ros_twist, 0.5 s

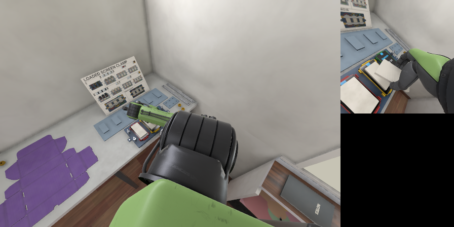R 370 -465 127, 0 0 -100, -17 -99 0, 50, tips 15 14 124, 24 79 125, 6 79 125, -10 43 56. Base. Head -68 53. Camera 79 -70 796, 22 -56 -79, -93 -37 0

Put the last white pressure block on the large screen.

twist: {linear: {x: 0.000, y: -0.001, z: 0.000}, angular: {x: 0.00, y: 0.00, z: -0.01}}
gripper: {position: 0.035}
thumb: {thumb_x: 0.000, thumb_y: 0.000, thumb_z: 0.000}
index: {index_x: 0.000, index_y: 0.000, index_z: 0.000}
middle: {middle_x: 0.000, middle_y: 0.000, middle_z: 0.000}
ring: {ring_x: 0.000, ring_y: 0.000, ring_z: 0.000}
cmd_vel: {linear: {x: 0.048, y: -0.003}, angular: {z: -0.239}}
head: {pan: 0.00, tilt: 0.00}
